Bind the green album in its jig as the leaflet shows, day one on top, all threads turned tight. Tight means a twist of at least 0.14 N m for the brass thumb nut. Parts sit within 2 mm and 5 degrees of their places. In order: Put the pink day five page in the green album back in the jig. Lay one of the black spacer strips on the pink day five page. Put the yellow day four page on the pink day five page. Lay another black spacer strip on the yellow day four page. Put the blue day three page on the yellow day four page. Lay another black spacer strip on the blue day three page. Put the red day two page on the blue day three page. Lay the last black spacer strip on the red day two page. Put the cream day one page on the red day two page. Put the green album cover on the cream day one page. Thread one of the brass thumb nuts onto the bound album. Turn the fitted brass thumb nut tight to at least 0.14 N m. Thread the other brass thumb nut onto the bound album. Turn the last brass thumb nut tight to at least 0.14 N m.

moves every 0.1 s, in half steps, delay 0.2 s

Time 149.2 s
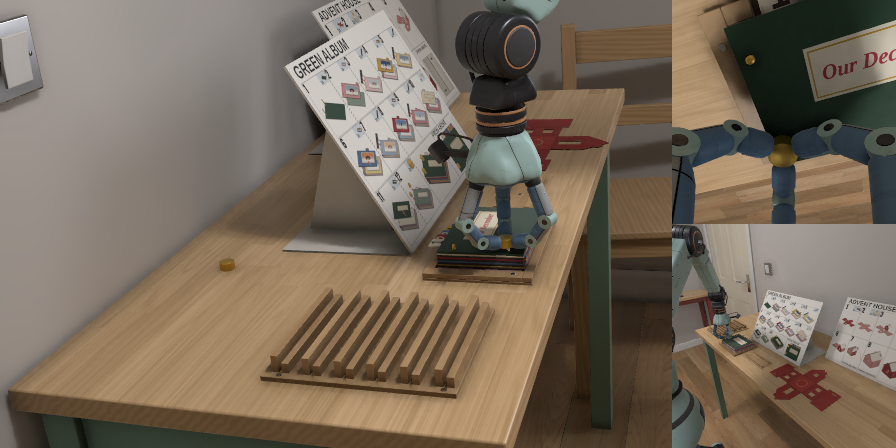C521 R543617524500600500592500539016t500483631i514507632m487507632e596493556

hold
R500502500
R500498500
R501496498
R503496497
R503500497
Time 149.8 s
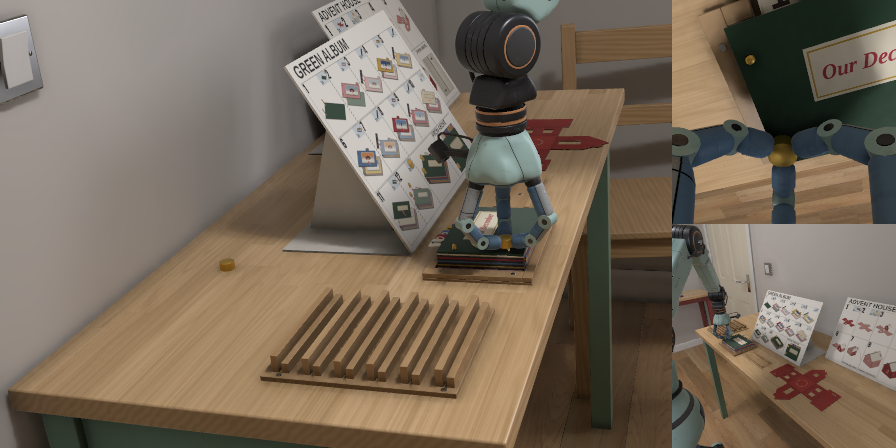C521 R543617524500600500592500539016t500483631i514507632m487507632e596493556

R501502498
R500506500
R500508500
R500508500
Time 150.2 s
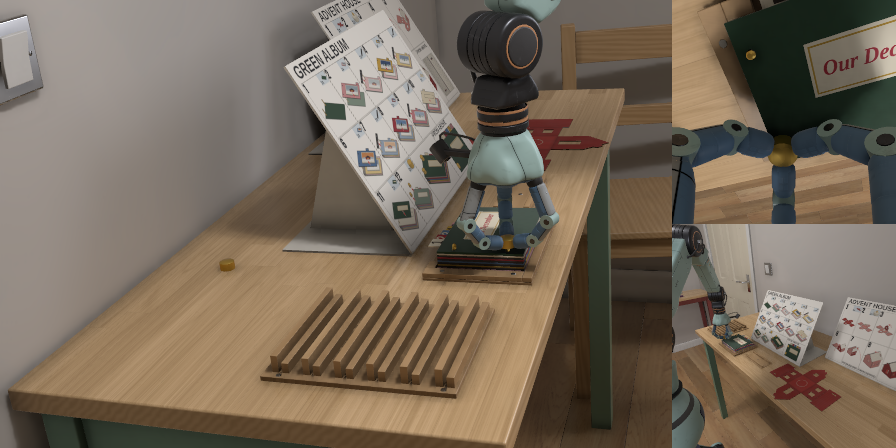C521 R543617523500600500592500539016t500483632i514507632m487507632e596493556

R500506500
Rt500507496i492494495m507494495
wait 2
R500504500500550500500t500511493i487491490m513491490
R500504500500600500500t500513491i484490487m515490487
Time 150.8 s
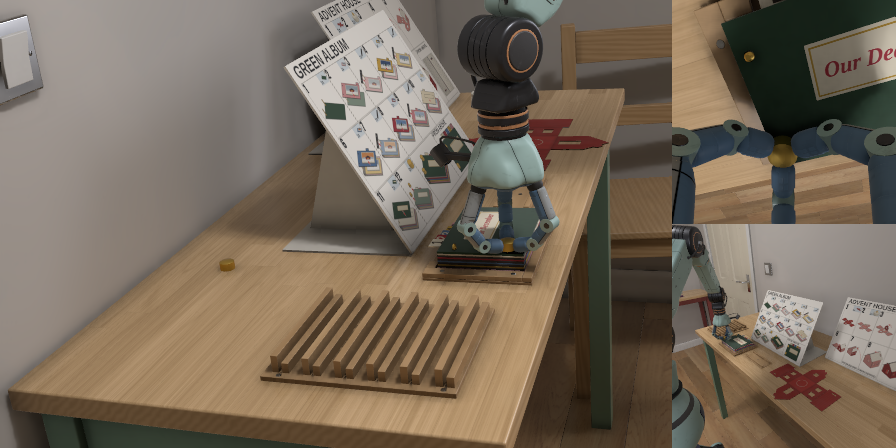C521 R543618523500600500592500539016t500483631i514507631m487507632e595493556

R500504500498618499500m516490487
R500504500498620499500i484490487
R500502500500622500500
R500502500500622500500
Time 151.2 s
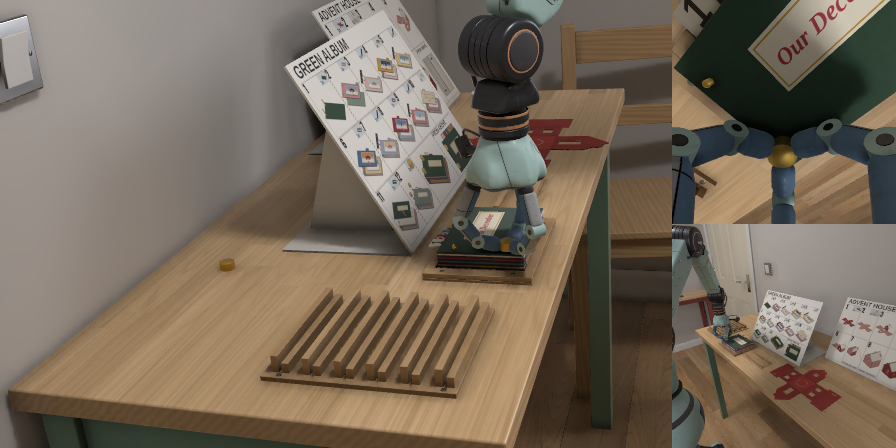C521 R544619523500600500598500482015t500483631i514507631m487507631e595494556

R499502502498620499500
R499502502498620499500
R501502503498622499500
R501502503500622500500
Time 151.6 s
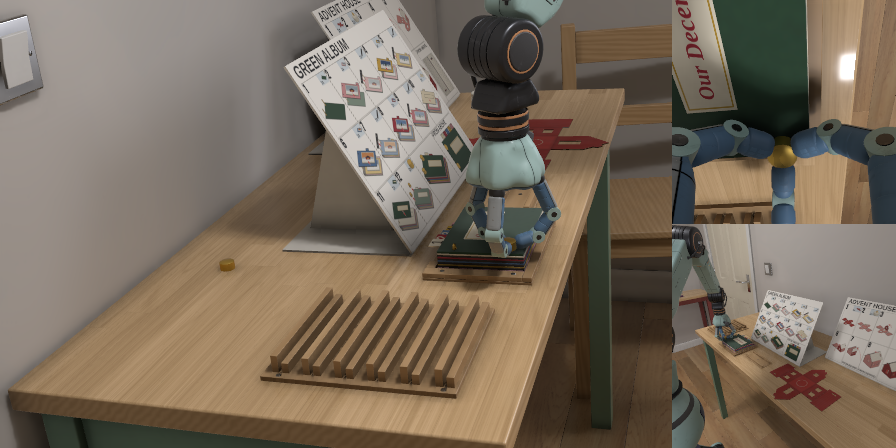C521 R543619523500600500548500412015t500484631i514507631m487507631e595494556

R501502503500620500500
R502502501498618499500
R504502501498620499500
R504502501498620499500
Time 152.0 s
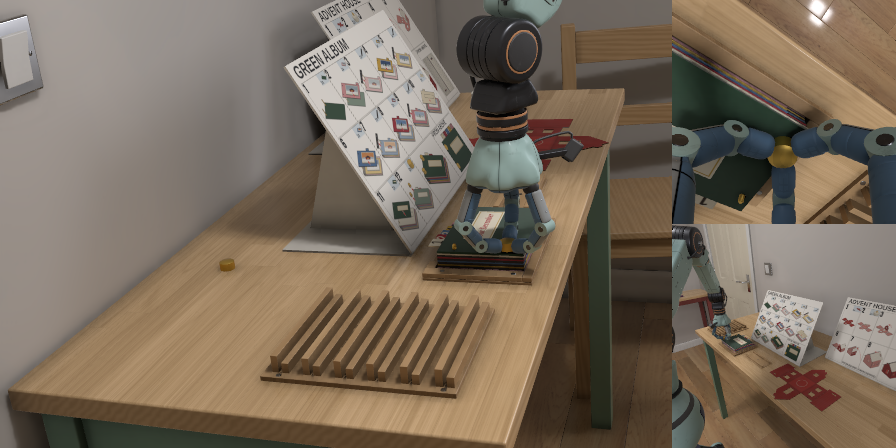C521 R543619523500600500471500404015t500484631i514507631m487507631e595494556

R502500501500620500500
R502500501501620498500
R502500501498620499500
R502500501498620499500
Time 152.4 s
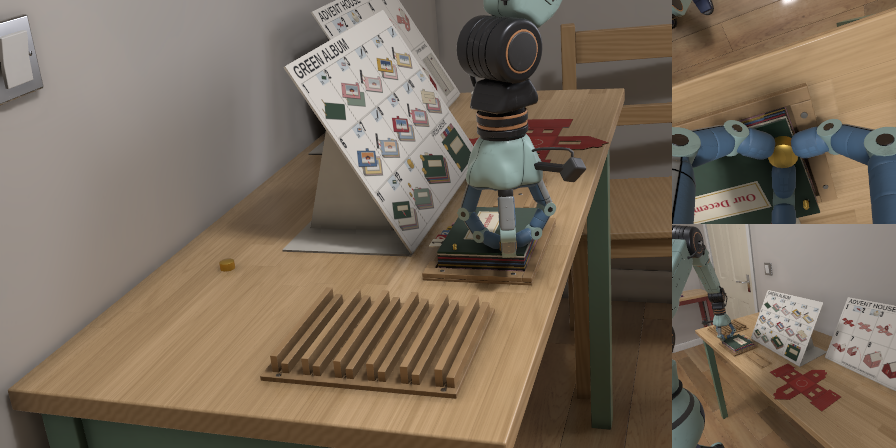C521 R543619523500600500407499463015t500484631i514507631m487508631e595494556

R502500501498620499500
R503500499500620500500
R503500499500620500500
R503500499498618499500
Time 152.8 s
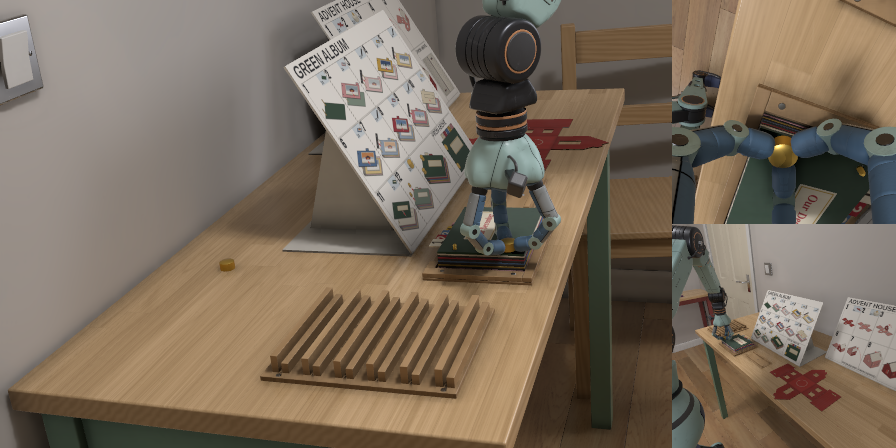C521 R543619523500600500419500559015t500484631i514507631m487508631e595494556

R501500498498620499500
R501500498500618500500
R501498498500620500500
R500498500498612499500t500509495i487492491m512491491
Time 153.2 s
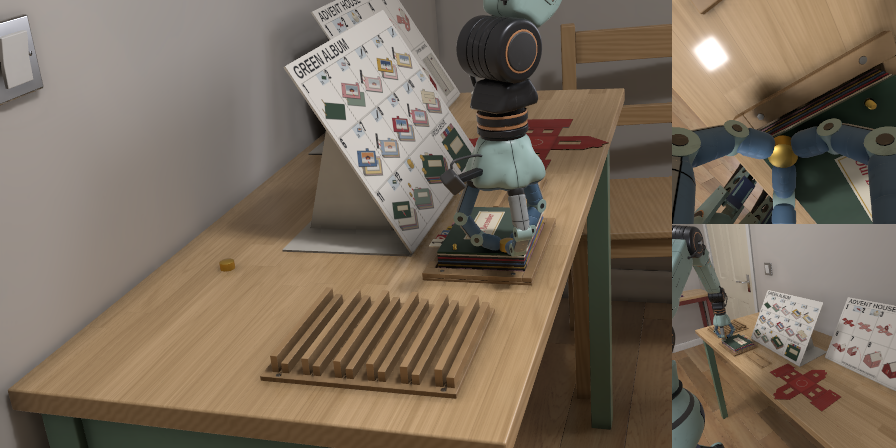C521 R543619524500600500485500599015t500484631i514507631m487508631e595494556

R500498500498578499500t500503498i495497497m504497497
R500500500500540500500t500499500i501500500m499501500
Rt500497500i503502500m497502500
R500500500500504500500t500496500i503502500m497502500
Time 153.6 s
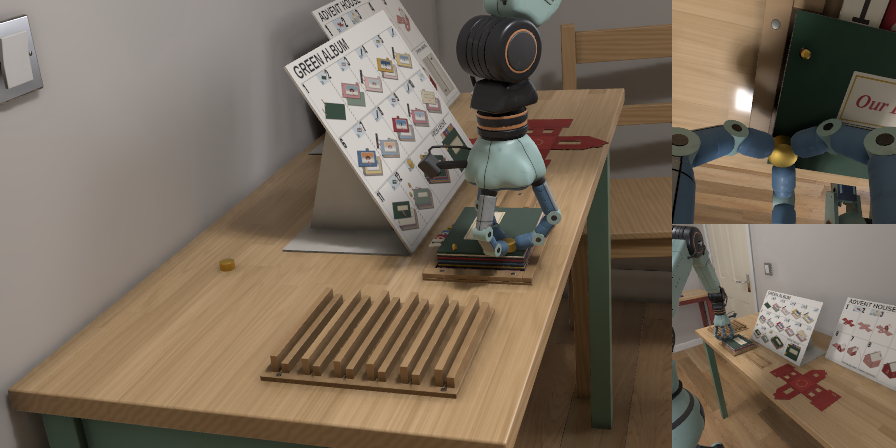C521 R543619523500600500563500578015t500483631i514506632m487507632e595494556

hold
Rt500499500i502502500m497501500
R500500500500490500500
R500500500500450500500t500500501i501502501m498501501
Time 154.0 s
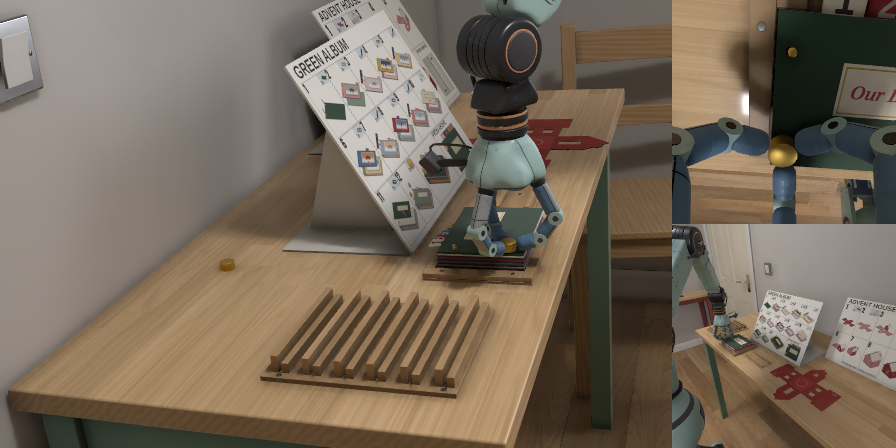C521 R543618523500600500571500570023t500479631i517508632m484510632e595494556

R500500500500406500500t500499501
R500500500502386501500i501501501
R500500500502382501500
R500500500500380500500
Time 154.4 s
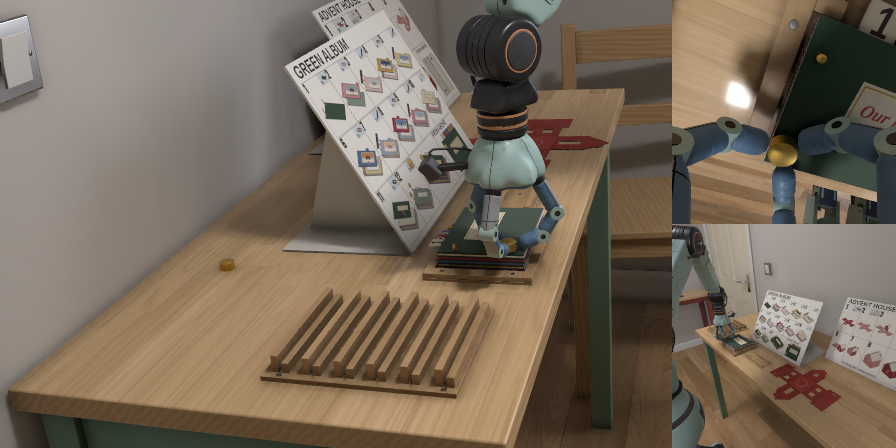C521 R543618523500600500541500591026t500479632i518510632m482510632e595494556

R500500500500378500500
R500500500500382500500
R500500500500380500500m499500500
R500500500500380500500
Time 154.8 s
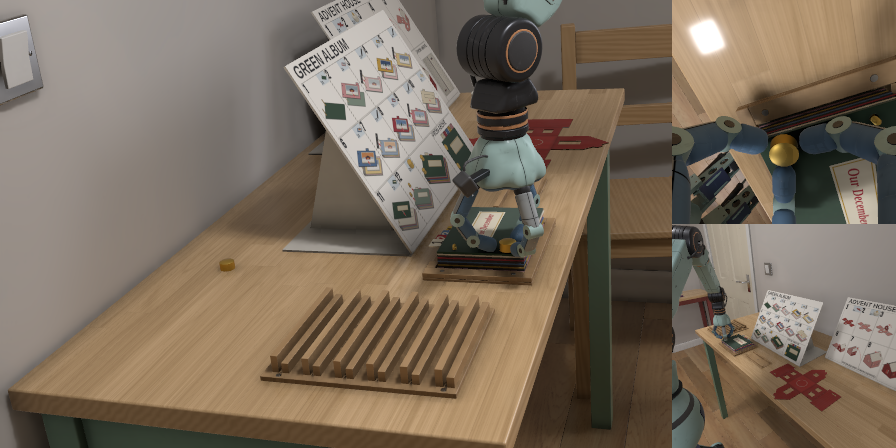C521 R543618523500600500455500589027t500478632i519511633m482511633e595494556

R500500500500380500500
R500500500502382501500
R500500500502382501500
R500500500500380500500
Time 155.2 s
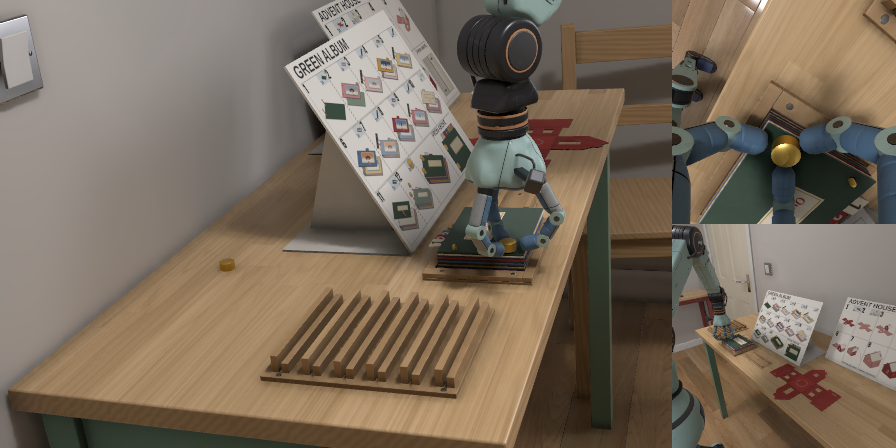C521 R543618523500600500402500520028t500478632i519511633m481511633e595494556

R500500500500380500500
R500500500502382501500
R500500500502380501500
R500500500500380500500
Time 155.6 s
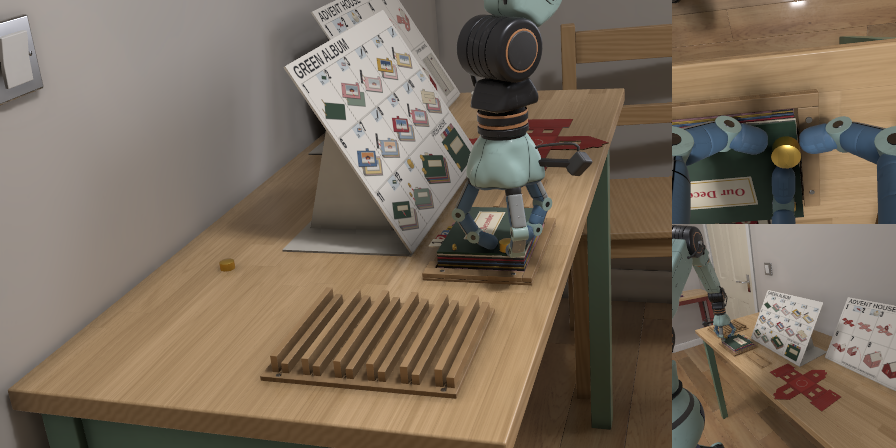C521 R543618523500600500423500436028t500478632i519511633m481511633e595493556

R500500500500380500500
R500498500502380501500
R500498500502382501500
R500500500502382501500
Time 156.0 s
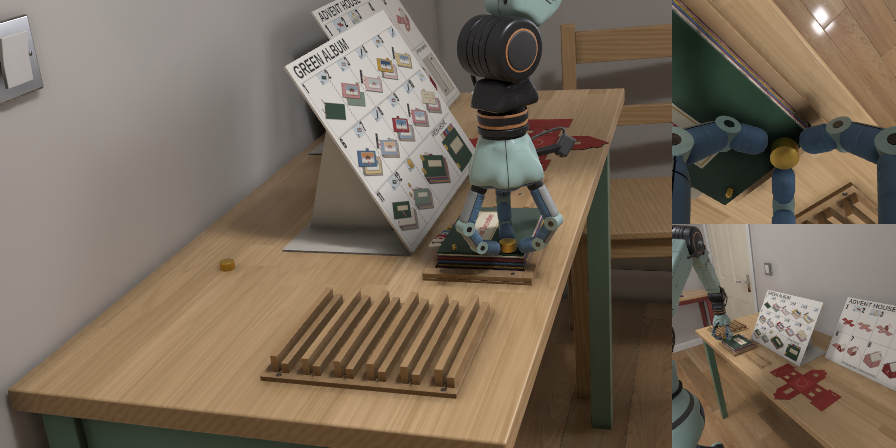C521 R543618523500600500503500400028t500478632i519511633m481511633e595493556

R500500500500382500500
R500500500500380500500
R500500500502380501500t500505500i495498500m505498500
R500500500502380501500
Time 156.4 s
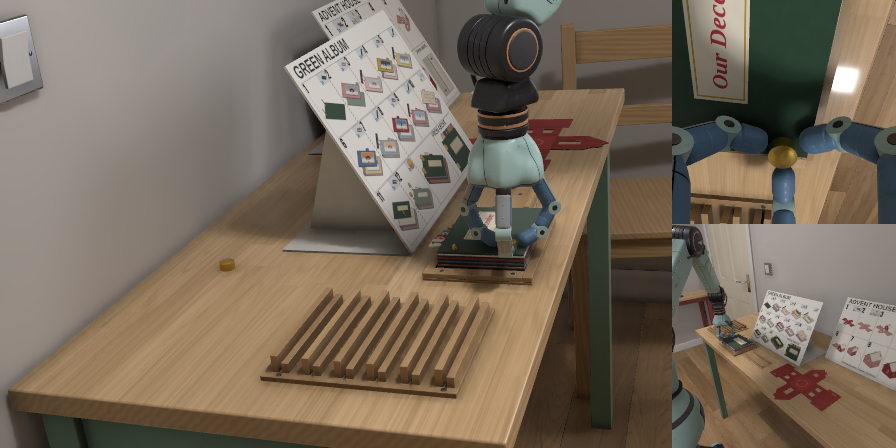C521 R544618523500600500580500440028t500478632i519511633m481511633e595493556

R500500500500388500500t500505500i495497500m505498500
R500500500500424500500t500499500i499499500m501499500
Rt500504496i493496494m508495494
R500500500500536500500t500510493i486492488m515491488
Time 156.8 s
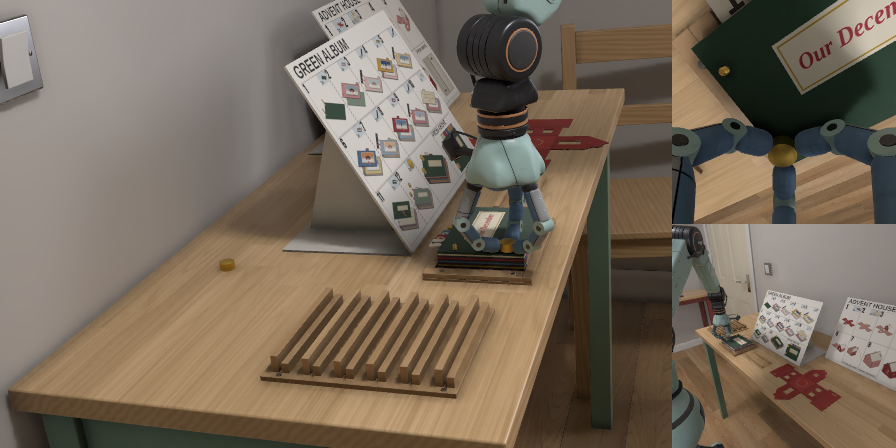C521 R543618523500600500597500523019t500482633i515509633m485509633e595493556

R500500500500590500500t500515490i482489484m519489483
R500500500500616500500t500513491i483490486m517490485
R500500500498620499500m517490486
R500498500498618499500
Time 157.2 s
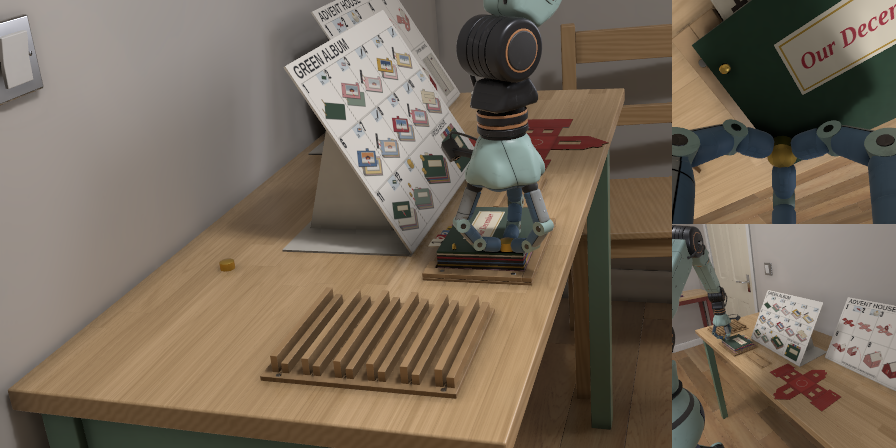C521 R543618523500600500600500505015t500483631i513507631m487508631e595494556

R500498500500620500500
R500500500500620500500
R500500500498618499500
R500500500498618499500
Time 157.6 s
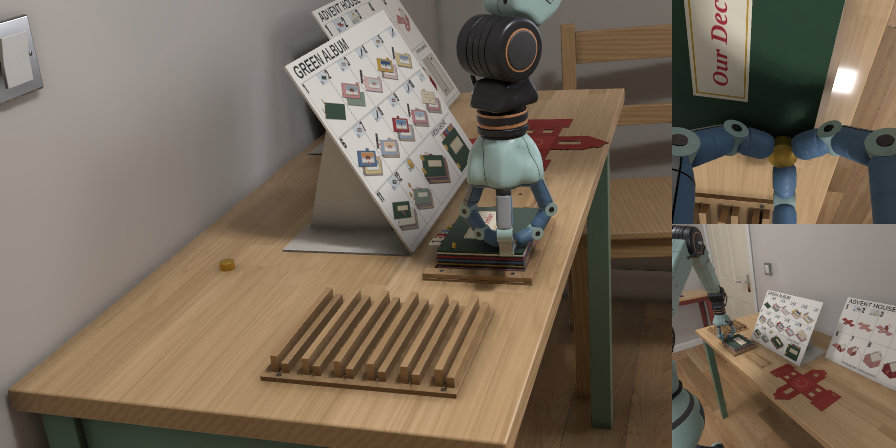C521 R543618523500600500565500424015t500483631i513507631m487508631e595494556

R499500502500620500500
R501500503500620500500
R502498501500620500500
R501498503498620499500
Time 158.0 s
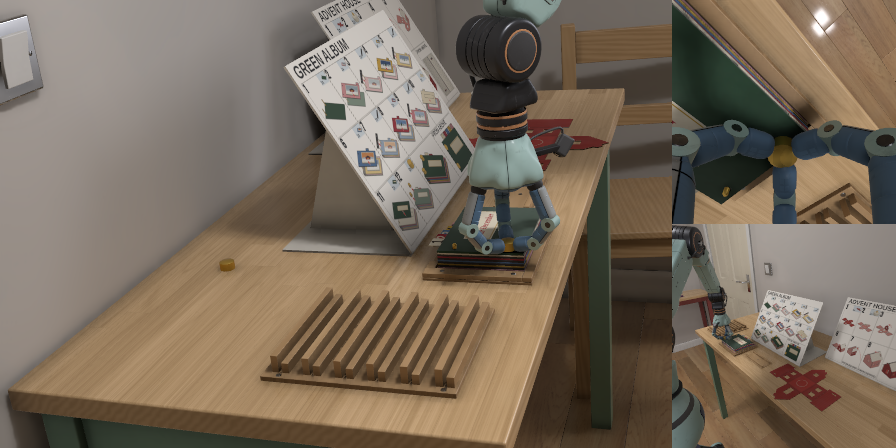C521 R543618523500600500482500402015t500483631i513508631m487508631e595494556

R501500503497620501500
R502500501500618500500
R502500501500620500500
R502500501500618500500
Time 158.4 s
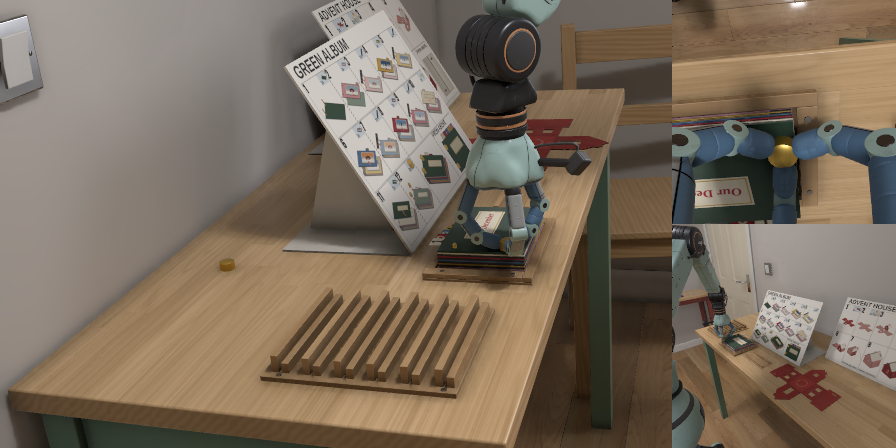C521 R543618523500600500418500443015t500484631i513508631m487508631e595494556

R502498501500620500500
R502498501500620500500
R502498501500618500500
R502498501498620499500i483490487m516489487
